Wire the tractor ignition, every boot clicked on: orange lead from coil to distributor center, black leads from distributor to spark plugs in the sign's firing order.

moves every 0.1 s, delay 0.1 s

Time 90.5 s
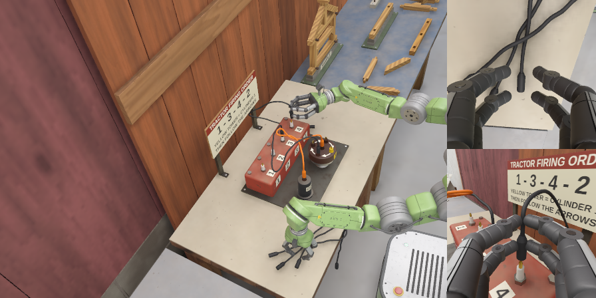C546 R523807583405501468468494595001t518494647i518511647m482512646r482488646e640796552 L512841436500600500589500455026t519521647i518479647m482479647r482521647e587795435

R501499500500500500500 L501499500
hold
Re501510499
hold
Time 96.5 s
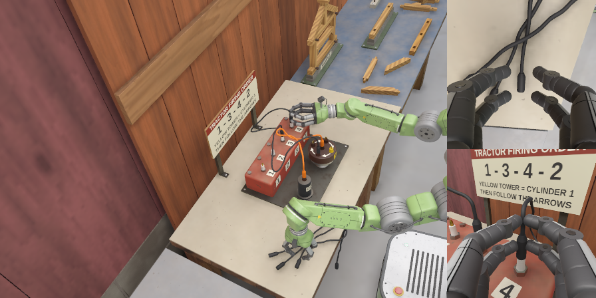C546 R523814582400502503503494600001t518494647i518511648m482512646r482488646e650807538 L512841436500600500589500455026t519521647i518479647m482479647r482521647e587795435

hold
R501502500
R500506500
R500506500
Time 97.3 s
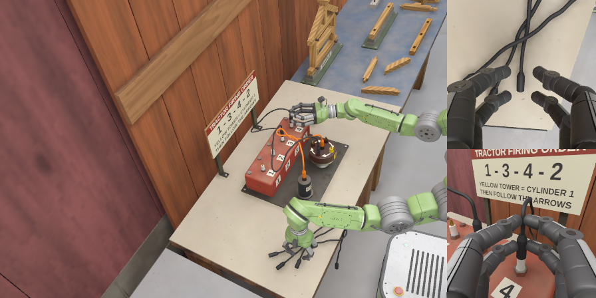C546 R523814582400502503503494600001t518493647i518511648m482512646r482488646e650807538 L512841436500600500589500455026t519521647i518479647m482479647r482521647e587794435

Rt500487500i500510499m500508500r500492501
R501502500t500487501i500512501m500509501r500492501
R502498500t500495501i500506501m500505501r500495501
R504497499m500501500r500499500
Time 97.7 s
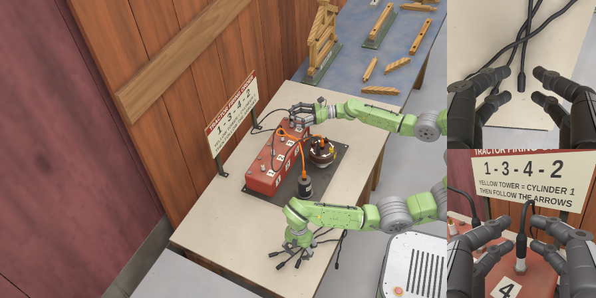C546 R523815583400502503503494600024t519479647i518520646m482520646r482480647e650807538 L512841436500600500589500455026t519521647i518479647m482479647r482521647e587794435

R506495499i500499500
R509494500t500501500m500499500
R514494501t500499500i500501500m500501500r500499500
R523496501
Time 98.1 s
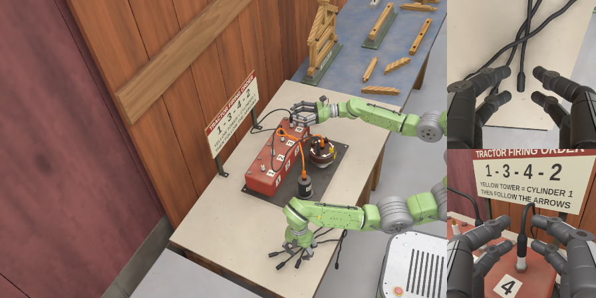C546 R525813582400502503503494600024t519480647i518520647m482520646r482480647e652807537 L512841436500600500589500455026t519521647i518479647m482479647r482521647e587794435

R531496500
R541497500
R546497501500499500500
R541499504500498497500
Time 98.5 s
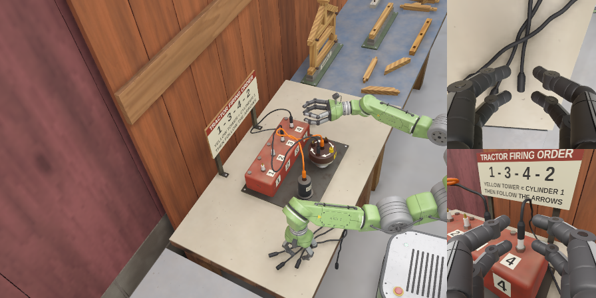C546 R541812582400503503503494600026t519479647i518521647m482521646r482479647e661808532 L512841436500600500589500455026t519521647i518479647m482479647r482521647e587794435

R531502508501496492500
R519507513502495488500
R510510517502494484500
R505511518502495482500
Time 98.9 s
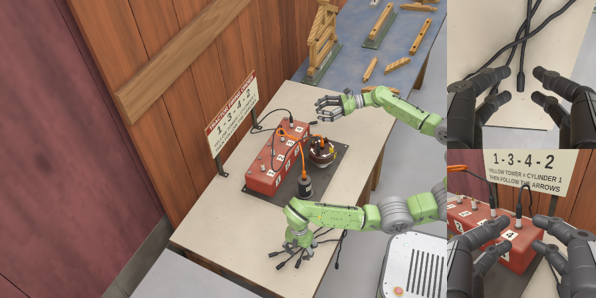C546 R552814586401516497496493600026t519479647i518521647m482521646r482479647e666806529 L512841436500600500589500455026t519521647i518479647m482479647r482521647e587794435

R502511518502496482500
R500510516502497482500
R499509515502498481500
R497509513502498481500
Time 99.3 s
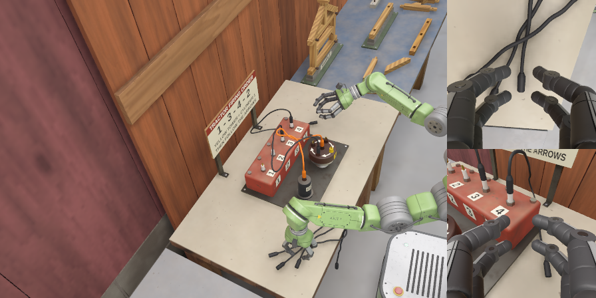C546 R553820593410543492488493599026t519479647i518521647m482521646r482479647e660801538 L512841436500600500589500455026t519521647i518479647m482479647r482521647e587794435

R496509512502498481500
R496508512502499481500
R495508511502499482500
R494507509503499482500
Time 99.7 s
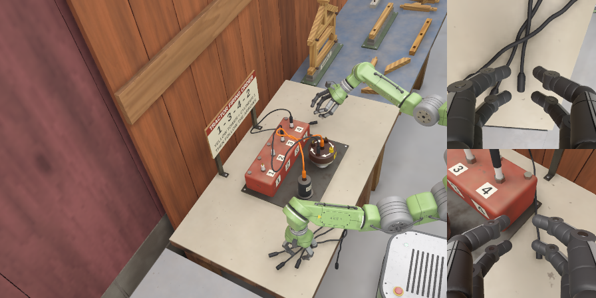C546 R552825599426566491484495599026t519479647i518521647m482521646r482479647e651795547 L512841436500600500589500455026t519521647i518479647m482479647r482521647e587794435

R494508508503500481500
R494508508503500482500
R494508507504500482500
R493508506505501482500
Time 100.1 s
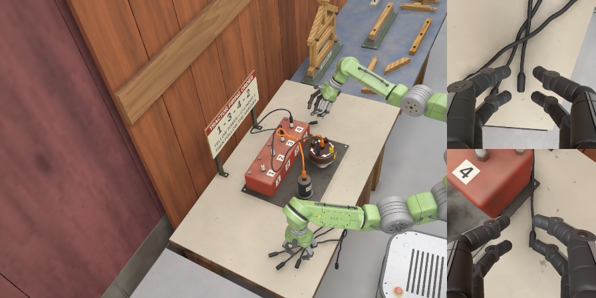C546 R549830603447584493482497598026t519479647i518521647m482521646r482479647e640787554 L512841436500600500589500455026t519521647i518479647m482479647r482521647e587794435

R493509506505501482500
R494509505505502482500
R493509503506502483500
R494509502507502483500
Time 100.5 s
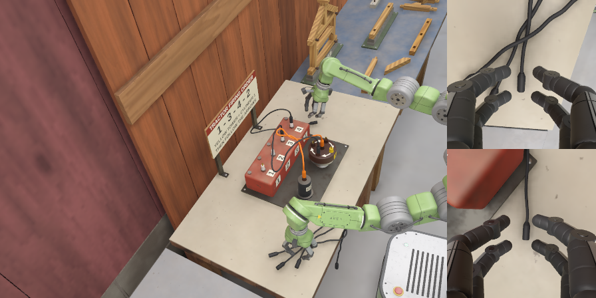C546 R547834606472596499483496598026t519479647i518521647m482521646r482479647e627779559 L512841436500600500589500455026t519521647i518479647m482479647r482521647e587794435

R495510502508503484500
R496511502507503487500
R497512501505502490500
R499507500503501495500
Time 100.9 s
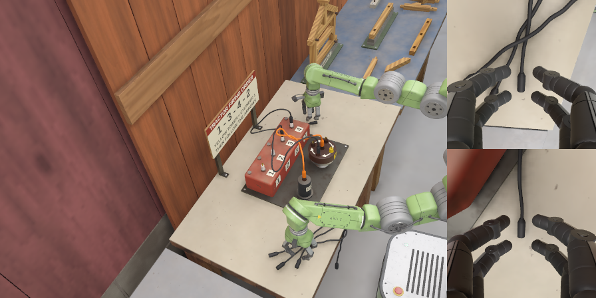C546 R545840607495600509485491598026t519479647i518521647m482521646r482479647e615772561 L512841436500600500589500455026t519521647i518479647m482479647r482521647e587794435

hold
R502499500500500500500
hold
hold
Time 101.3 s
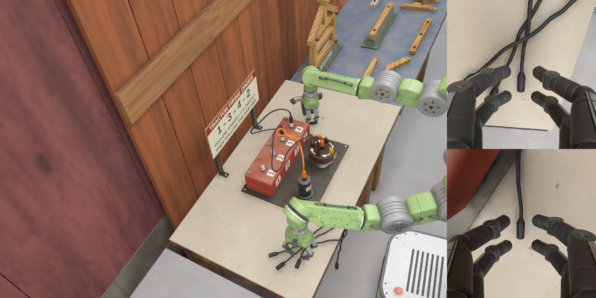C546 R545841607499599510485490598026t519479647i518521647m482521646r482479647e611770561 L512841436500600500589500455026t519521647i518479647m482479647r482521647e587794435

R496511500497504500500
R492523502495506500500
R495524503497504500500
R499521502
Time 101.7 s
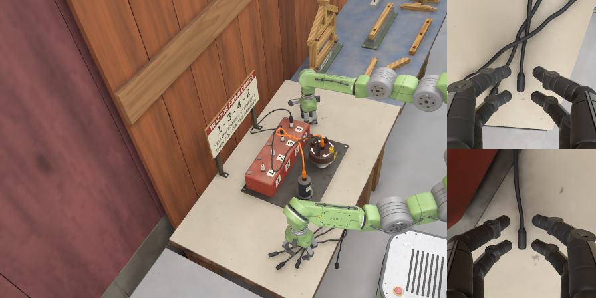C546 R542848608500600506491494599026t519479647i518521647m482521646r482479647e608768564 L512841436500600500589500455026t519521647i518479647m482479647r482521647e587794435

R502514500
R502507499500500501500
R502502499
hold
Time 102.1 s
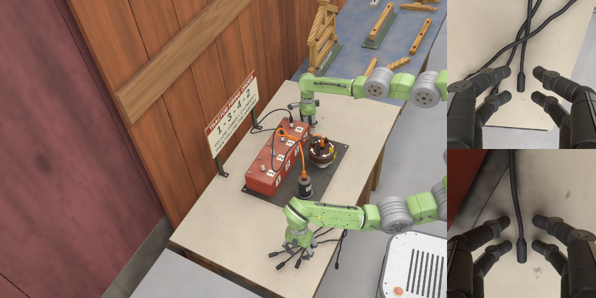C546 R542853608499600505491495599026t518479647i518521647m482521646r482479647e606769565 L512841436500600500589500455026t519521647i518479647m482479647r482521647e588794435

hold
Rt500503500i500497500m500498500r500502500
Rt500505500i500495500m500495500r500505500
Ri500495500
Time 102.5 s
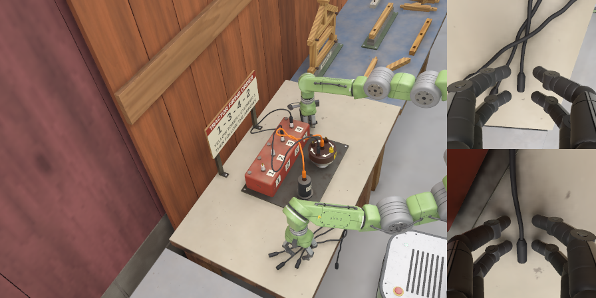C546 R542853608499600505491495599024t518480647i518520647m482520646r482480646e606769565 L512841436500600500589500455026t519521647i518479647m482479647r482521647e587794435

Rt500505500i500495500m500495500r500504500
Rt500505500i500495500m500495500r500504500
Rt500505500i500495500m500495500r500504500
Rt500505500i500495500m500495500r500504500
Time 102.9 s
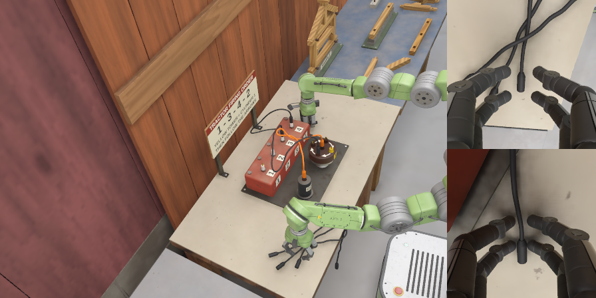C546 R542853608499600505491495599012t518486647i518514647m482514647r482485646e606769565 L512841436500600500589500455026t519521647i518479647m482479647r482521647e587794435

Rt500505500i500495500m500501500r500499500
Rt500505500i500495500m500501500r500499500
Rt500506500i500495500
Ri500494499
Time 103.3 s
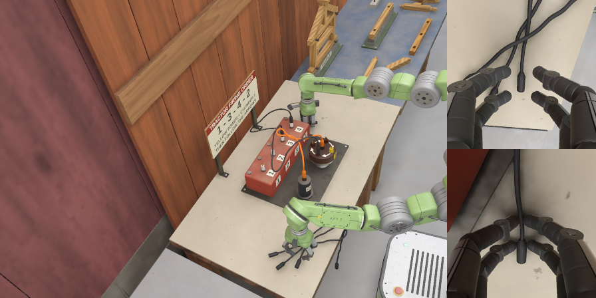C546 R542853608499600505491495599003t518491647i518510647m482515647r482485647e606769565 L512841436500600500589500455026t519521647i518479647m482479647r482521647e587794435

R503502500t500507499i500493499
Rt500504498i500495498m500498499r500501500
Rt500509496i500489495m500491497r500508498
Rt500513494i500482492m500485494r500514495
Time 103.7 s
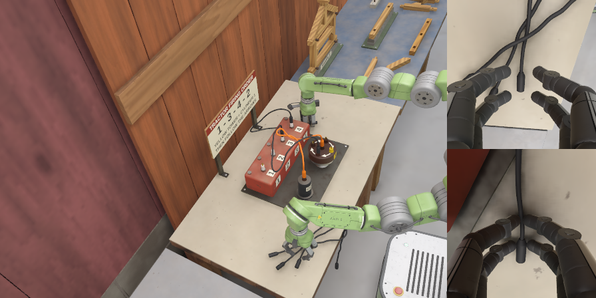C546 R542853608499600505491495599002t518491648i518510648m482514647r482485647e606769565 L512841436500600500589500455026t519521647i518479647m482479647r482521647e587794435

Rt500516493i500479490m500482493r500517493
hold
Rm500484493
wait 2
R512497502499498503500t500523488i500469483m500475487r500526487e518524497
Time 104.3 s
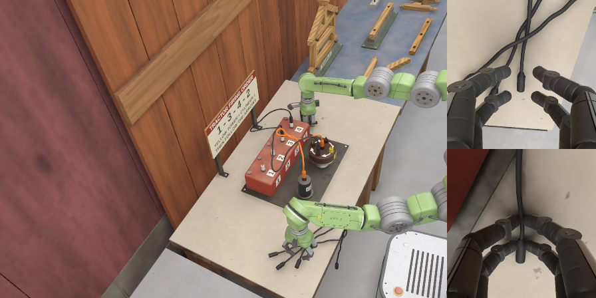C546 R542853608499600505491495599002t519492648i518510648m482511646r482487646e606769565 L512841436500600500589500455026t519521647i518479647m482479647r482521647e587794435

R521491504497496507500t500531480i500458470m500463476r500537476e533536495 Le498504500
R527484505496495510500t500531480m500463475r500538476
R533478505495493513500t500531480i500457469m500463475
R536475503495491515500r500537476
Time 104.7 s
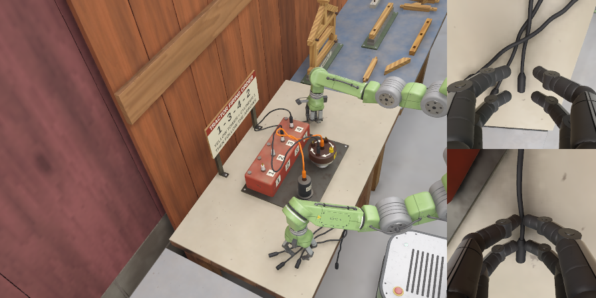C546 R550848610487599501485497599001t519493648i518510648m482511646r482488646e618780563 L512841436500600500589500455026t519521647i518479647m482479647r482521647e587796435

R534476502494491516500
R530477501494491515500
R527477500494491515500
R522478499493490515500
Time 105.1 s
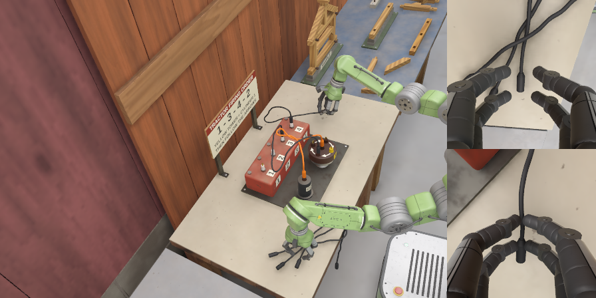C546 R563838610464593491473499596001t519493648i518509648m482511646r482488646e636788560 L512841436500600500589500455026t519521647i518479647m482479647r482521647e587795435

R518479499493490515500
R514479499493491515500
R510479498492491515500
R505479495492490514500
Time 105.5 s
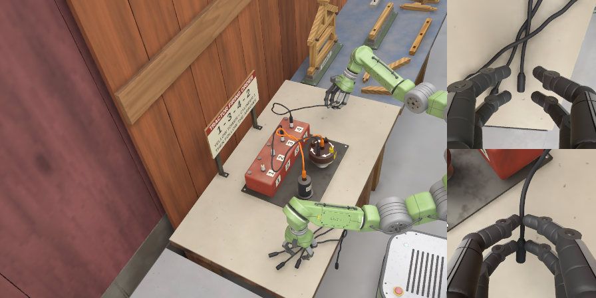C546 R570828609446581477460500592001t519493648i518509648m482511646r482488646e646790560 L512841436500600500589500455026t519521647i518479647m482479647r482521647e587795435

R502478492492490514500
R500479487491490513500
R499480483490489513500
R497481480490489512500
